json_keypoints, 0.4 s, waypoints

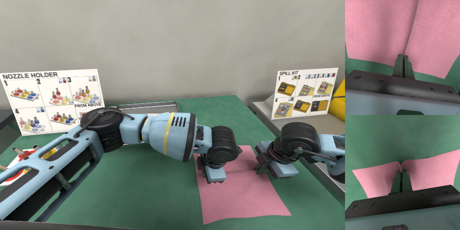R 385 -326 13, 0 -1 -100, -99 -10 1, 3. L 364 -114 13, 1 0 -100, -99 -11 -1, 2. Base. Head 3 43. Camera 186 5 479, 73 4 -68, 5 -100 0
{"right": {"points": [385.6, -325.1, 133.4, 396.3, -324.8, 13.4, 373.8, -327.1, 13.5]}, "left": {"points": [362.0, -113.6, 133.5, 352.6, -114.7, 13.3, 374.8, -112.3, 13.6]}, "base": [0.0, 0.0, 0.000], "head": [0.049, 0.749]}

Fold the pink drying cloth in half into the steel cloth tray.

{"right": {"points": [385.6, -325.9, 143.4, 394.2, -325.9, 23.3, 374.3, -327.9, 23.6]}, "left": {"points": [364.4, -114.5, 143.5, 353.7, -114.7, 23.5, 375.7, -112.3, 23.5]}, "base": [-0.3, 0.4, 0.000], "head": [0.055, 0.749]}
